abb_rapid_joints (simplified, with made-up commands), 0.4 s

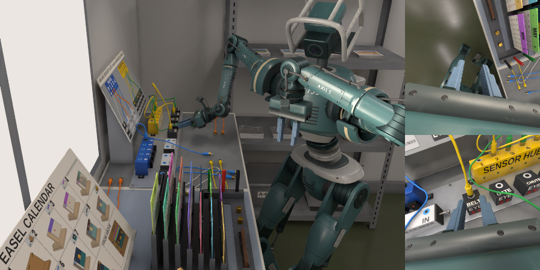R joints 34 112 -102 126 -33 -62 -32, 246 -598 74, 65 -63 -42, -69 -72 1, 27. L joints 114 47 -81 121 118 -104 -82, 331 165 322, 0 1 -100, 35 -94 -1, 32. Torso joints 381. Base. Camera 1121 914 807, -50 -76 -41, -84 54 2
T_ROB_R: MoveAbsJ [33.6,111.5,-101.9,126.1,-33.3,-62.3,-31.6], v10, fine, tool0;
T_ROB_R: g_MoveTo 26.8;
T_ROB_L: MoveAbsJ [113.9,47.2,-80.9,120.6,118.1,-104.0,-81.7], v10, fine, tool0;
T_ROB_L: g_MoveTo 31.8;
Set_torso [380.6];
Set_base [0.0,0.0,0.0];

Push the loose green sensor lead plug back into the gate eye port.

T_ROB_R: MoveAbsJ [22.5,128.2,-95.8,137.4,-25.1,-48.4,-43.0], v200, fine, tool0;
T_ROB_R: g_MoveTo 30.1;
T_ROB_L: MoveAbsJ [113.8,47.1,-81.0,120.5,118.0,-104.0,-81.7], v10, fine, tool0;
